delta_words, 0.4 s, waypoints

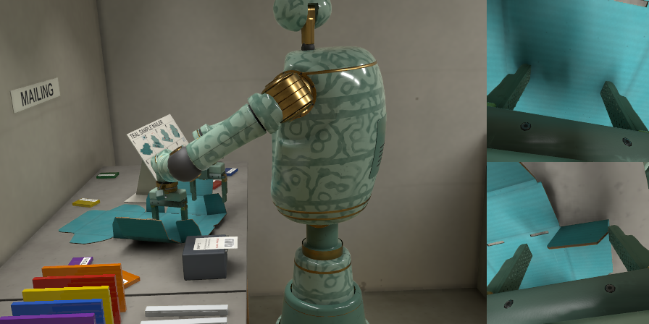R -144 567 1654, -1 100 0, 96 1 -28, 98. L -265 619 1547, 0 100 0, -94 0 34, 90. Base. Camera 634, -1 26 97, 100 5 0

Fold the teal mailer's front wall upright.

R left 26 up 16 away 8 tipaway 0 close 1 L right 1 down 9 tipnear 1 cw 1 tipright 1 open 1 B500500500
